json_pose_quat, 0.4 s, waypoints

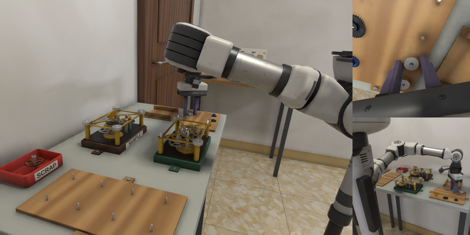R 648 -332 22, 1 0 -100, 84 54 1, 32. Base. Camera 470 513 294, 25 -91 -33, -96 -29 6
{"arm": {"position": [0.648, -0.332, 0.022], "rotation": [0.003, 0.477, 0.879, 0.002], "gripper": 0.032}, "base": [0.000, 0.000, 0.000]}

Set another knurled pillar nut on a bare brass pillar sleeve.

{"arm": {"position": [0.649, -0.332, 0.022], "gripper": 0.019}}
